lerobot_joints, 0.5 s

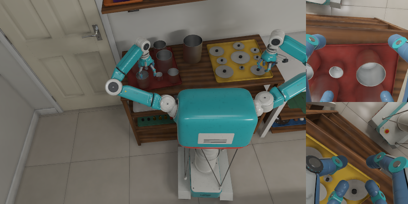R joints 106 92 -49 122 133 -114 -22, 296 -317 250, 0 -1 -100, 1 100 -1, 37, tips 0 -25 123, 25 0 123, 0 25 123, -25 0 123. L joints 136 106 -89 117 128 -114 10, 297 398 248, -1 0 -100, -82 57 1, 103, tips 0 58 123, 58 0 123, 0 -58 123, -58 0 123. Torso joints 272. Base. Camera -693 193 1267, 59 12 -80, 6 -99 -11
{"right_j1.pos": 106.5, "right_j2.pos": 91.7, "right_j3.pos": -48.7, "right_j4.pos": 121.7, "right_j5.pos": 133.1, "right_j6.pos": -114.4, "right_j7.pos": -22.2, "right_grip.pos": 29, "right_thumb_x.pos": 0.0, "right_thumb_y.pos": -25.4, "right_thumb_z.pos": 122.9, "right_index_x.pos": 24.9, "right_index_y.pos": 0.0, "right_index_z.pos": 122.9, "right_middle_x.pos": 0.0, "right_middle_y.pos": 24.8, "right_middle_z.pos": 123.4, "right_ring_x.pos": -24.9, "right_ring_y.pos": 0.0, "right_ring_z.pos": 122.9, "left_j1.pos": 136.2, "left_j2.pos": 106.2, "left_j3.pos": -88.9, "left_j4.pos": 117.5, "left_j5.pos": 127.5, "left_j6.pos": -114.1, "left_j7.pos": 10.3, "left_grip.pos": 81, "left_thumb_x.pos": 0.0, "left_thumb_y.pos": 58.1, "left_thumb_z.pos": 123.2, "left_index_x.pos": 58.0, "left_index_y.pos": 0.0, "left_index_z.pos": 123.0, "left_middle_x.pos": 0.0, "left_middle_y.pos": -57.9, "left_middle_z.pos": 123.3, "left_ring_x.pos": -58.0, "left_ring_y.pos": 0.0, "left_ring_z.pos": 123.0, "t1.pos": 271.5, "forward.pos": 0.0, "left.pos": 0.0, "turn_left.pos": 0.0}

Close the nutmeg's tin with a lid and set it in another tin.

{"right_j1.pos": 109.0, "right_j2.pos": 92.2, "right_j3.pos": -48.9, "right_j4.pos": 121.5, "right_j5.pos": 134.2, "right_j6.pos": -115.2, "right_j7.pos": -21.7, "right_grip.pos": 29, "right_thumb_x.pos": 0.0, "right_thumb_y.pos": -25.3, "right_thumb_z.pos": 122.9, "right_index_x.pos": 24.7, "right_index_y.pos": 0.0, "right_index_z.pos": 123.5, "right_middle_x.pos": 0.0, "right_middle_y.pos": 25.1, "right_middle_z.pos": 123.5, "right_ring_x.pos": -24.7, "right_ring_y.pos": 0.0, "right_ring_z.pos": 123.5, "left_j1.pos": 149.5, "left_j2.pos": 106.7, "left_j3.pos": -100.1, "left_j4.pos": 117.4, "left_j5.pos": 127.8, "left_j6.pos": -114.7, "left_j7.pos": 10.5, "left_grip.pos": 82, "left_thumb_x.pos": 0.0, "left_thumb_y.pos": 57.8, "left_thumb_z.pos": 123.3, "left_index_x.pos": 58.3, "left_index_y.pos": 0.0, "left_index_z.pos": 122.7, "left_middle_x.pos": 0.0, "left_middle_y.pos": -57.8, "left_middle_z.pos": 122.7, "left_ring_x.pos": -58.3, "left_ring_y.pos": 0.0, "left_ring_z.pos": 122.7, "t1.pos": 250.2, "forward.pos": 0.0, "left.pos": 0.0, "turn_left.pos": 0.0}
